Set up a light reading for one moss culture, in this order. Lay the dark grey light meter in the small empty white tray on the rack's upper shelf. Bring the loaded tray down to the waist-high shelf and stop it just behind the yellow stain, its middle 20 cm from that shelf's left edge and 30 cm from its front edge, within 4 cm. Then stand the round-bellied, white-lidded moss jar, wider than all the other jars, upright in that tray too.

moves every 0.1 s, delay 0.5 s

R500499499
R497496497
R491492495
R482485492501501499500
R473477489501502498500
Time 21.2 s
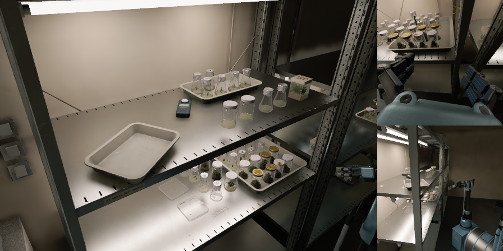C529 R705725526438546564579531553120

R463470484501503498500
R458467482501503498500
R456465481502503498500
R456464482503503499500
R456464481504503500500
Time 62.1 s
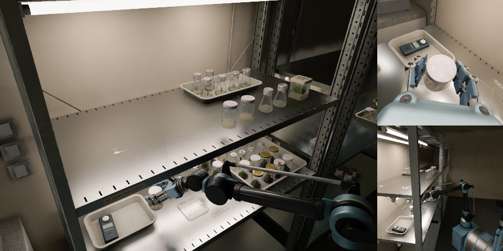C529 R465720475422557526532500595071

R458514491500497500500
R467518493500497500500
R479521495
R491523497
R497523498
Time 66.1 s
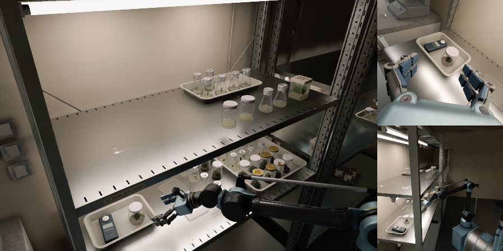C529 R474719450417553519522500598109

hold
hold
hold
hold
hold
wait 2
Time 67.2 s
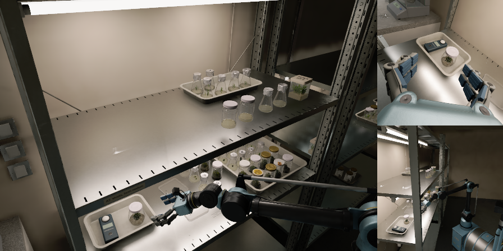C529 R474719450417553519522500598109

done
